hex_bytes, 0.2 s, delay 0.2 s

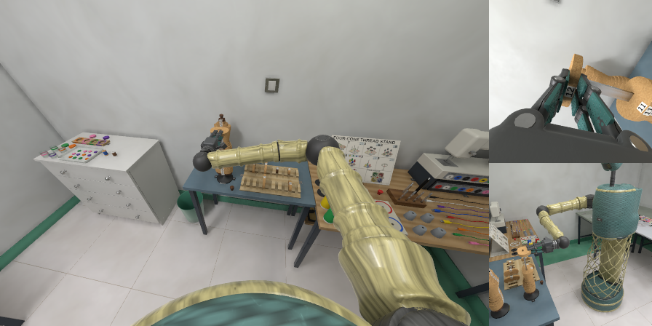R -144 454 776, 17 0 99, 0 100 0, 15. Base. Head -10 40. Camera 823, 0 64 77, 100 0 0

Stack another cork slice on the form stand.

8048397F8800800800FFF800800800800800
